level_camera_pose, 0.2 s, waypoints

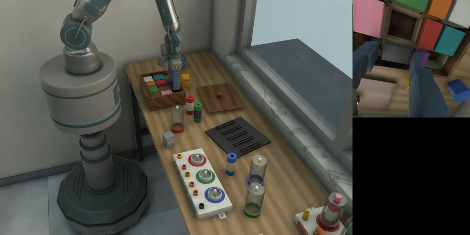R -34 920 1468, -6 99 13, -29 -14 95, 61. Base. Camera 1000, -1 62 79, 100 1 0
R492730617494599513471486595061 B500500500

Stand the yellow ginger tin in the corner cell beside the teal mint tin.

R503720636497599515489484598057 B500501500
